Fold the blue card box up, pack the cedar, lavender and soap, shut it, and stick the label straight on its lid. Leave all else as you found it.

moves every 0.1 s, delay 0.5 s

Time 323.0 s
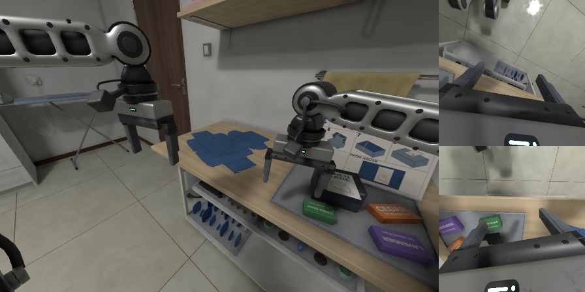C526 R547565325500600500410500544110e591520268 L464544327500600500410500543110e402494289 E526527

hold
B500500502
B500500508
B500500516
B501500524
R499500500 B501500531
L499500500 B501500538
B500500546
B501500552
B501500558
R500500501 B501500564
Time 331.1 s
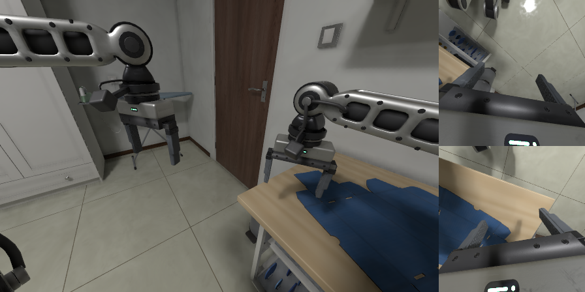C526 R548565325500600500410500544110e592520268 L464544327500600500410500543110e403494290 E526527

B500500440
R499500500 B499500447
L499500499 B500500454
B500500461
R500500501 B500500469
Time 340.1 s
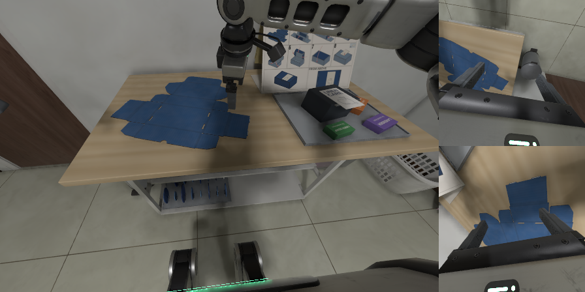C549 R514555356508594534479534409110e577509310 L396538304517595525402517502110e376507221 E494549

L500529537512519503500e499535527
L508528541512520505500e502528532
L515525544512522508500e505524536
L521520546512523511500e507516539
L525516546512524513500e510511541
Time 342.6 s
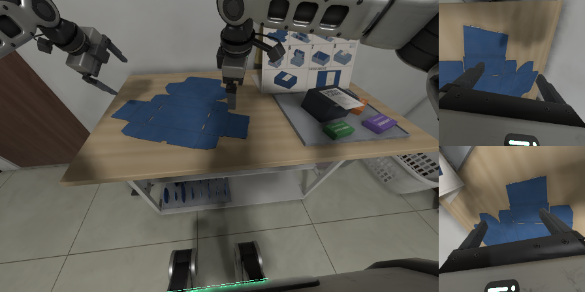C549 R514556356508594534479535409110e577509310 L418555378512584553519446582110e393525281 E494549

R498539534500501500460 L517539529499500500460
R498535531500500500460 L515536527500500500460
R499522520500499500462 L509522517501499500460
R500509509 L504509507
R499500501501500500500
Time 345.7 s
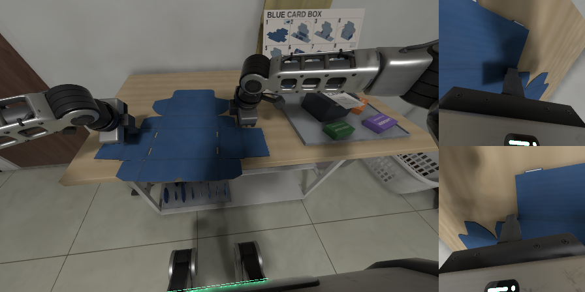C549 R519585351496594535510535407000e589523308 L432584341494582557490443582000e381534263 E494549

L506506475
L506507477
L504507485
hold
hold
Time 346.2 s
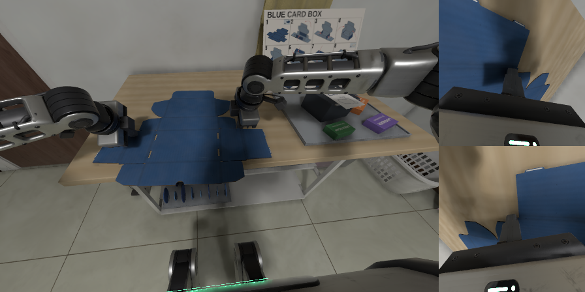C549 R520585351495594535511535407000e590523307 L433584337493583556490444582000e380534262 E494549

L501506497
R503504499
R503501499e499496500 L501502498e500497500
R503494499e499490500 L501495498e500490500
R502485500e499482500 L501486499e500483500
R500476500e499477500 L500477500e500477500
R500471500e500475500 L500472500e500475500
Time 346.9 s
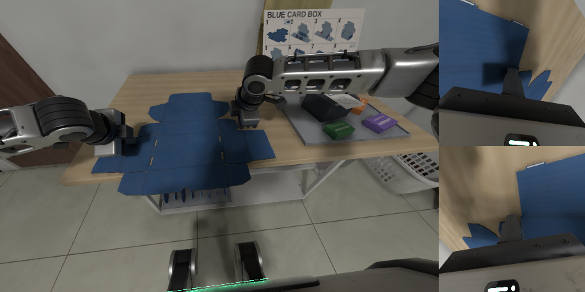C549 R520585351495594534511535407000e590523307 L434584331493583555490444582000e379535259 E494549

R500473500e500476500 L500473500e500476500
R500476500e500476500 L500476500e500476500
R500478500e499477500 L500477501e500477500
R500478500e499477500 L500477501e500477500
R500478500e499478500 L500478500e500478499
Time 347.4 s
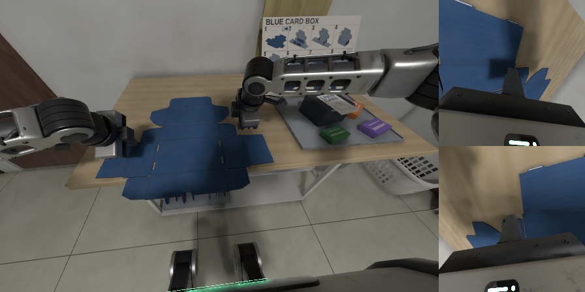C549 R521586350496594534511534406000e590522307 L435585331494584554490446583000e379533259 E494549

R500478500e499478500 L500478500e500477499
R500478500e499478500 L500478500e500477499
R500482500e499479500 L500482500e500478500
R500488500e499484501 L500489500e500484500
L500495500
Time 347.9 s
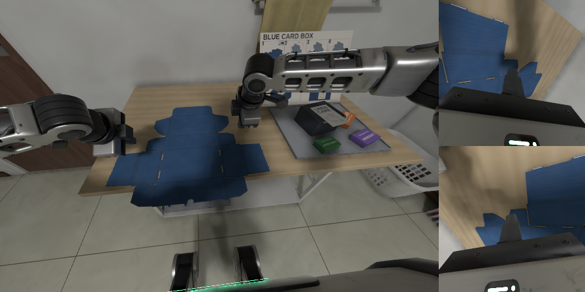C549 R521585350496594533511534406000e590521307 L435584331494584554490446583000e379533260 E494549

hold
hold
L500499501
hold
R500500498500500500530 L500502497502501499530
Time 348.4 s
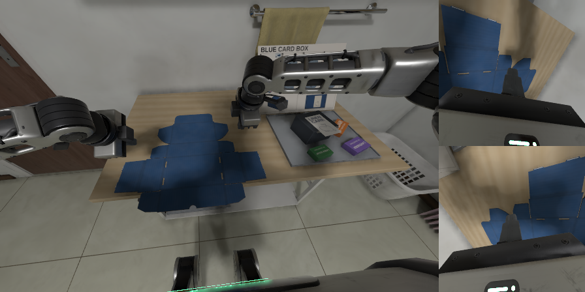C549 R521587350496594533511534406000e590523307 L435586331493584554490446583000e379535259 E494549

R499501489499500500500 L502509484510505498500
R499501479498500500500 L504515471519509498500
R498501476498500501500 L505516465521510497500
R498501479498500501500 L505514469519509497500
R499502481497500501500 L505513474517508498500
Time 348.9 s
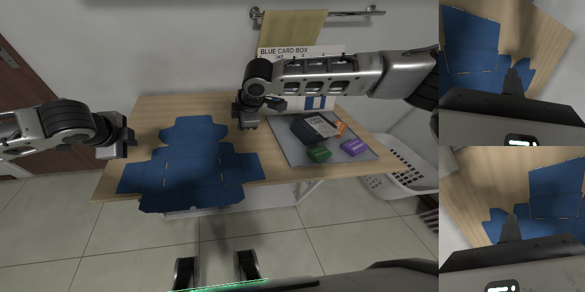C549 R521587350496594533511534406000e590524307 L435586331494584554490445583000e379535259 E494549

R499502482 L504513475517508498500
R498502482498500501500 L504512474517508498500
R498501483498500501500 L504511474517508498500
R499501483 L504511476516508498500
R499502483498500500500 L504512476516508498500
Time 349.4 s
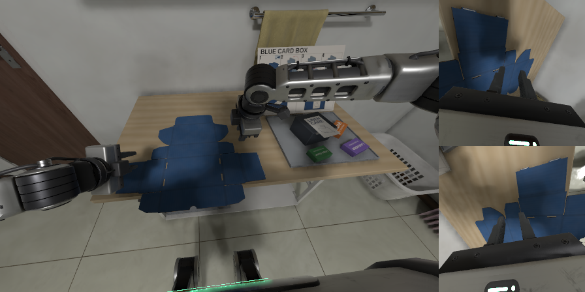C549 R520588340495595531510531405030e592524306 L437594316507563577497423563030e373538237 E494549

R498502482497500500500 L504513474518508498500
R498502480497499501500e501498499 L506515470521510497500
R498502477498499501500 L507517467523511497500
R498502474497500501500 L507522469520510497500e509534513
R498502470497500501500 L506531478513507498500e513537516
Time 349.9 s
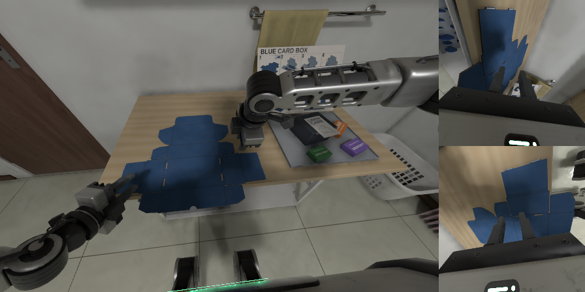C549 R519588331493596528510528405030e593525305 L439601303520538590501408538030e373539229 E494549

R498503467496500502500 L503530489507504499500
R497503465496500502500 L501517496
R497502472497500501500
R499501485 L500500501
R500500496499500500500
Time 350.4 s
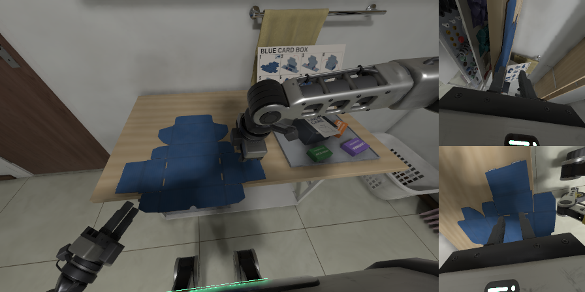C549 R518589319492597523510523403030e594524305 L441610287537503593500400504030e377554233 E494549

hold
R500500501
hold
L500500501
L503500509
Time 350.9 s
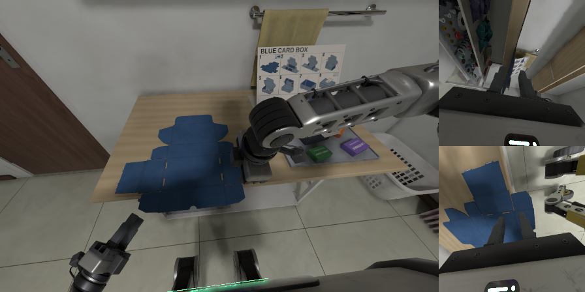C549 R517590306490598519510520402030e594526305 L442617285539500592500400500030e379558234 E494549

L506500519
L508500524
L507500523500499500500
L505499515
L502500506500500500470
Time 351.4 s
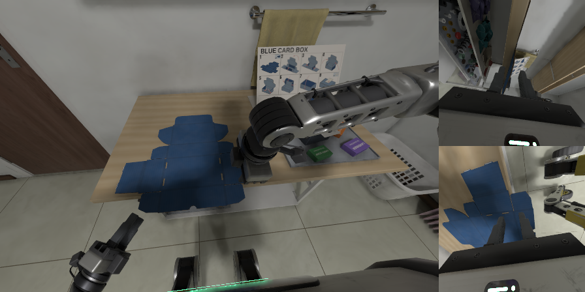C549 R517590306490598518509519402030e594526305 L442617286539500592500400500030e379558235 E494549

hold
hold
hold
hold
hold
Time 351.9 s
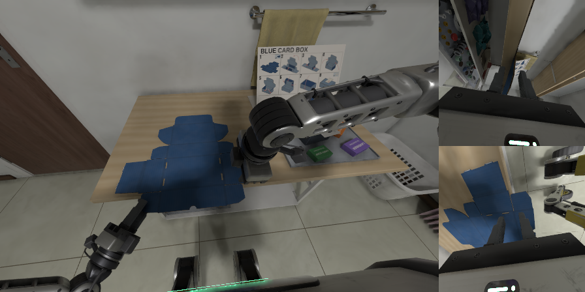C549 R517590306490598518509519402030e594526305 L445617295538500592500400500025e380560238 E494549

L500500500498500500500
L499496501487500499500
L499492502475500498500
L499490502472500497500
L500491503473499497500
L499493503474499498500
L499493503475500498500
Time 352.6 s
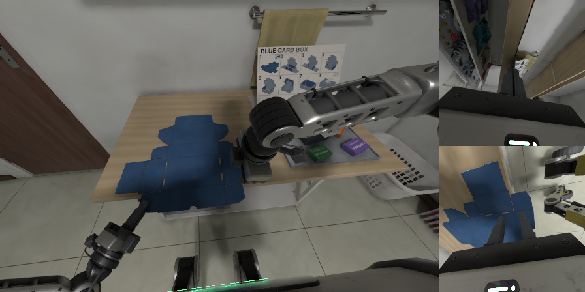C549 R517590306490598518509519402030e594526305 L445617295538502592500400502002e379557237 E494549

L499495503478500498500
L500497503482500499500
L499498503484500499500
L499498503485499498500
L499498503485499498500
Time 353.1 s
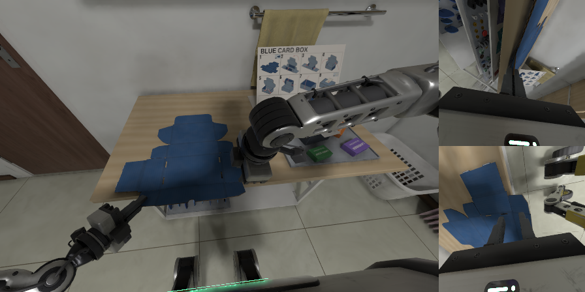C549 R517590306490598518509519402030e594526305 L445612297539543581495413548002e373540229 E494549

L499499503485499499500
L500498503485499499500
L500499503485500499500
L499499504484500499500
L499499504482500499500
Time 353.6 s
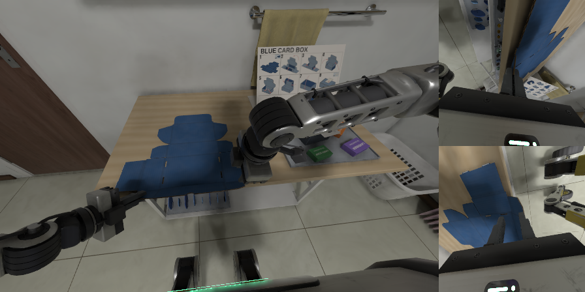C549 R517590306490598518509519402030e594526305 L445609299541563565493431572002e373535228 E494549

L500499505480499499500e500498521
L500499505479499499500e502497526
L499499506479500499500e503499526
L498499506478500499500e506503529
L498501510469499499500e510511540
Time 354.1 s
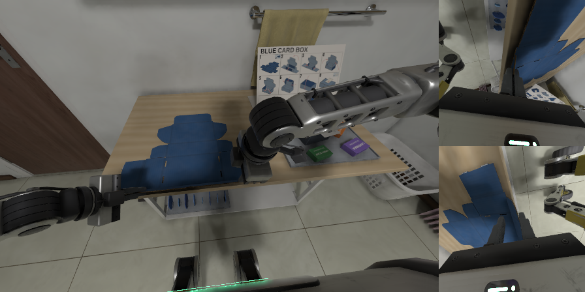C549 R517590306490598518509519402030e594526305 L445608301543576549492449586002e373534231 E494549

L498502514460499498500
L500503514457500497500
L500503513460500497500
L501504510465501498500
L500502503491503499500
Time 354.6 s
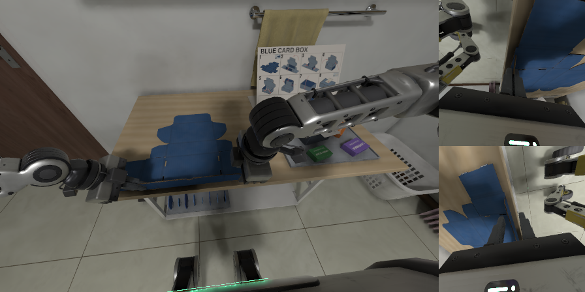C549 R517590306490598518509519402030e594526305 L444607304546587519491483598002e374534243 E494549

L500499494521507501500
L500496490539515500500
L502496492543526499500e479487464
L504496497539537502500
R500501500 L506495500533545506500
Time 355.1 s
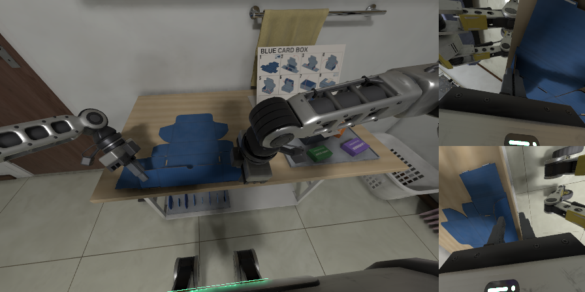C549 R517590306490598518509519402030e594526305 L444608312552574458493553585002e387542271 E494549

R499509502502500500500 L509495503524550511500
R497520504505500501500 L511496505516552515500
R496526505507500501500 L513497506508551517500e525493545
R496526504507499501500 L515498506502551518500
R497526504507499501500 L515499505499551519500
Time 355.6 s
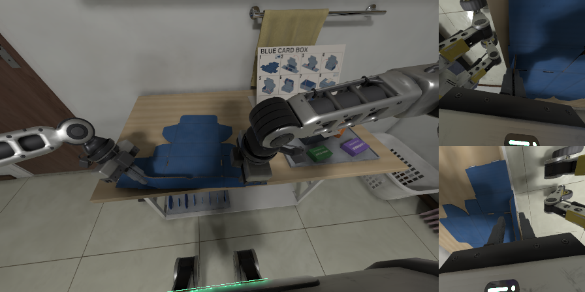C549 R517590306490598518509519402030e594526305 L445606309542590494537489592002e379537257 E494549

R497525505507500501470e492515502 L516500501498550519500
R498525504505500500500e492514502 L516502498498548517500
R499522506e494510502 L516505497496545515500
R500518511e496508501 L514504497496539512500
Re496508501 L511503496497532509500
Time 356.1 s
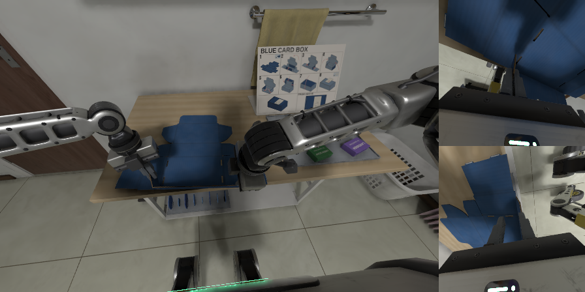C549 R516599308489596526510527404030e591532307 L451604311512599489595492529002e388535274 E494549

L507502497498520504500
L503501500498507499520
L500498503499493494500
L497495506500482490500
R500518512501502498500 L497483508500476489500
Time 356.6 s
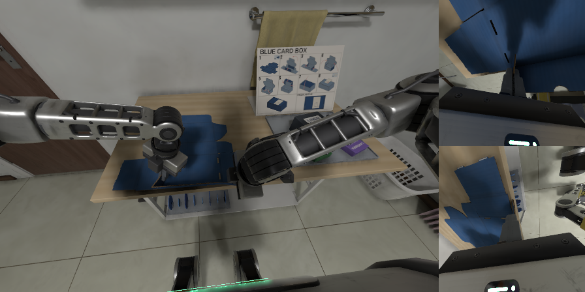C548 R515602307486594532510534407000e590534308 L458605310465594497578527443002e412532296 E494549

R500518512501501498500 L499468510500474489517
R498516516501489493500 L495471511500466491500
R497514522500473486500 L487486510499456492500e477495484
R494513525500463483500 L481496510498451492500
R492514524499460484500 L480497511498450492500
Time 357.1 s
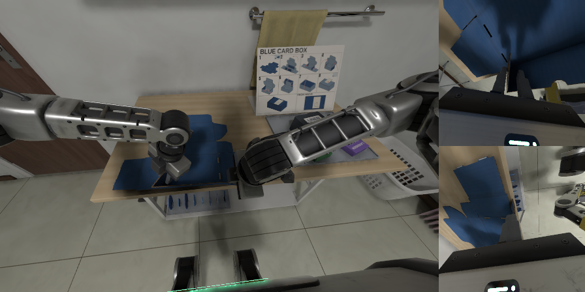C548 R515603307486594532511534406000e590534308 L459603311469595495581523447022e408532293 E494549

R491515518498460485500 L481497511498450493500
R490514514498459486500 L482496510498450493500e477500476
R488514510498459487500 L482497510498450493500
R487514508498459487500 L482497511498450493500
R486514505497459488500 L484498511498450493500
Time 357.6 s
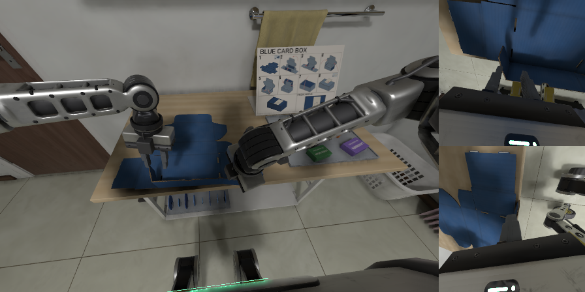C548 R513601312491596527552528419000e585525310 L453592315495598482598508517039e395530284 E494549

R485514503496458489500 L484498512498450493500
R486502502497459490500 L485498514493452493500e488499480
R487499499498459490500 L485499517487454491500e496498493
R488501497498459490500 L487503524479458489500
R489502496497461491500 L488506529473461486500
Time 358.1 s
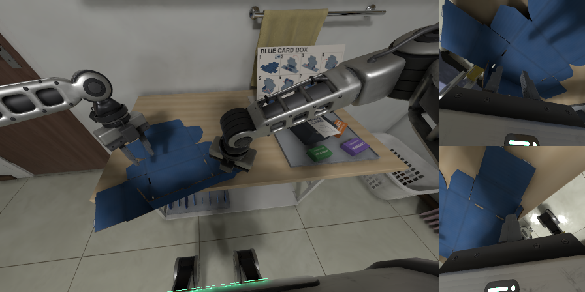C549 R508602317499598519597506476000e573521313 L444590320524596488545500589039e384531269 E494549

R495501499498484497500e491496500 L490507531471462484500
R503499503500512503500e504497499 L491507531472463484500
R505499503500519504500 L494505522481475489500
hold
L500501501499498500500
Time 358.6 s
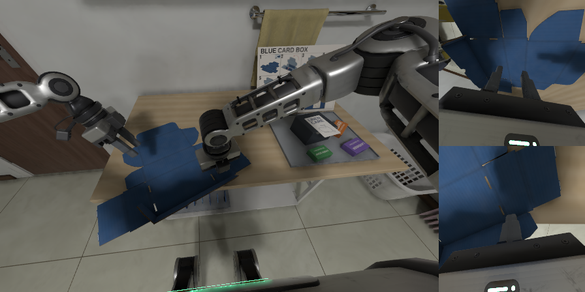C549 R502605317505599515589489543000e564520314 L437590328543590496470518594039e382532265 E494549

hold
R500500500
hold
hold
R504500501500514503500 L496503513488485493500
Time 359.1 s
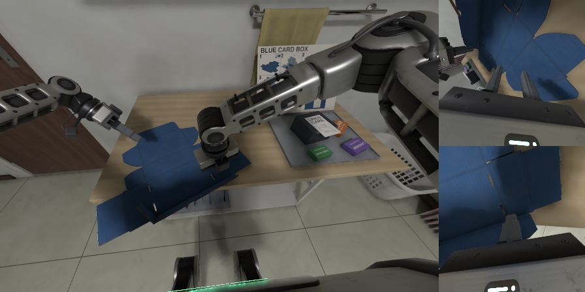C549 R501604317505599513590490543000e564518314 L433592340565575491440559555039e388537274 E494549

R509500503500528506500 L493508525477469486500
R511501504498534507500 L495518524473465485500
R510501503497533507500 L497522515476470487500
R511501501496532509500 L499516507486481492500
R513502500495530512500e531505493 L499506503
R513504501491524516500e542511488 L500500501500499500500e501502500
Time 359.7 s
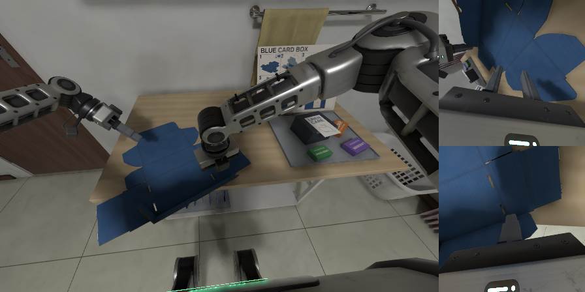C549 R503604318504599513595492531000e567519314 L432593343571570493437568538039e392540278 E494549

R512505502490516519500e544515484
R507505502493508513500e529513488
R502500501
hold
R500500500
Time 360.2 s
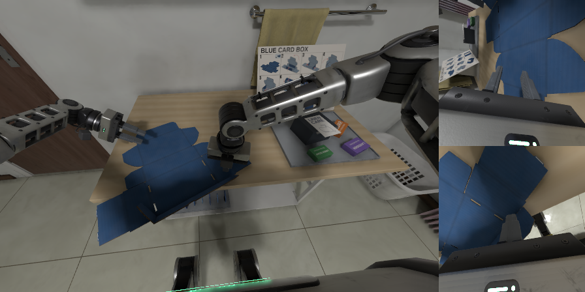C549 R508605319494600507597507478000e578523312 L431600349582557503443582494039e395547279 E494549

R500498499501501501536
R498484497504511504500
R496471493509521507500
R491476481511525507500
R486489470510525507500
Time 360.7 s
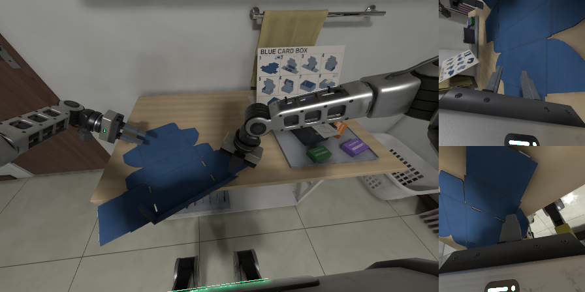C549 R511607319477597499590521462000e590527307 L431601349582557503443582495039e396548279 E494549

R483498466509523507500
R482501467509522507500
R481508474508519507500
R482515483506515506500
R486523498503509503500e475525505
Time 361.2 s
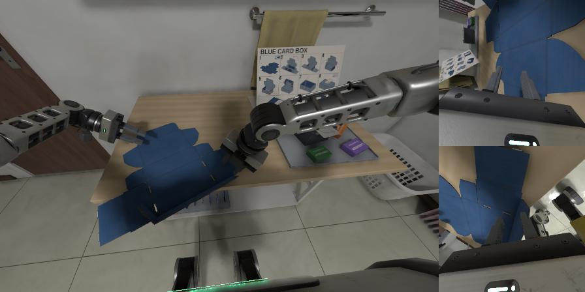C549 R509598314471594519573535442036e593526306 L431601349582557503443582495039e395548279 E494549

R489526509501504501464e487516502
R494518509e495509500
R498507503e500503500
hold
hold
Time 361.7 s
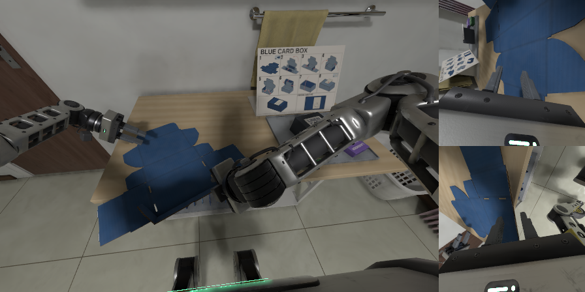C549 R499602300470586541546551427036e577540311 L431601349582557503443582495039e395548279 E494549

hold
hold
hold
hold
R502501500499502499500
R502500501498505499500
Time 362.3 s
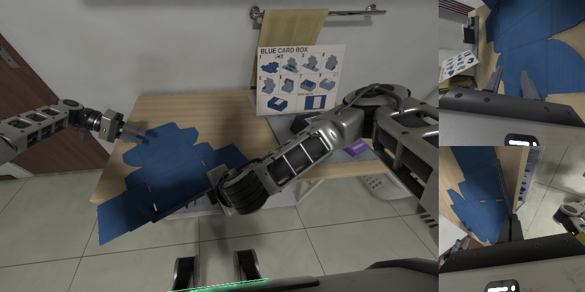C549 R497608303471585543544552427002e575542311 L431600349582557503443582495039e395548279 E494549

R503500502498509499500
R503500502499511499500
R502500502500512500500
R502500502500512500500
R501501502500512500500
R501501502500512500500
R500501503499512500500
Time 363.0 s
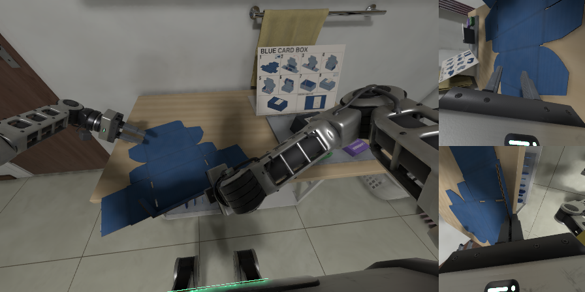C549 R498607304476586544536550422002e573543312 L431600349582557503443582495039e395548279 E494549

R501501503499511500500
R500501503500509500500
R500501502500507500500
hold
R500500501500502500500
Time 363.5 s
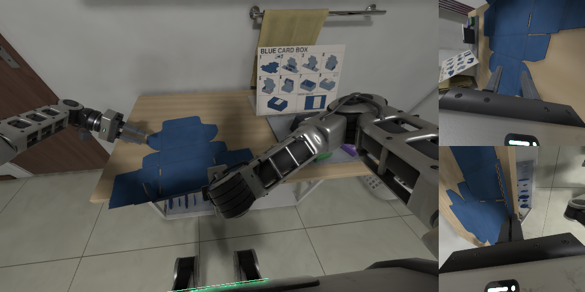C549 R499607305486586549518550415002e569547312 L431600349582557503443582495039e395548279 E494549

hold
hold
R500501501499500500531
R500501502
hold
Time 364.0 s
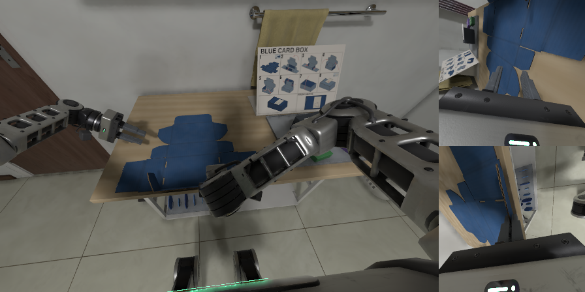C549 R499607306492586550509550414002e566549311 L431600349582557503443582495039e395548279 E494549

R502500501500499500500
R516500502500498501500e519492499
R531500503500496501500
R538499504500495501500
R535499505500495501500
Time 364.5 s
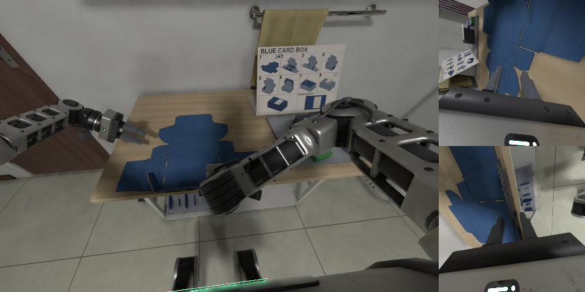C549 R499608306492587549509550414033e567549311 L431600349582557503443582495039e395548279 E494549

R522500503
R508500501500499500467
R500500500500500500500
hold
hold
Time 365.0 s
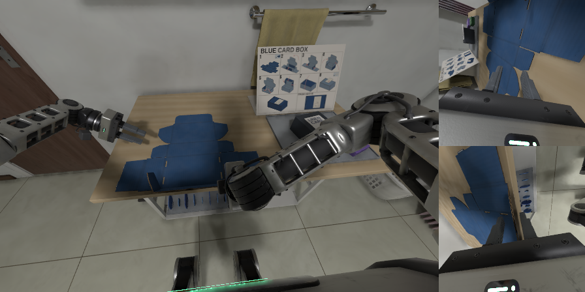C549 R511607308488587549513550414033e580544309 L431600349582557503443582495039e395547279 E494549

hold
hold
hold
hold
R500499501499498499500
R498497506495485490500
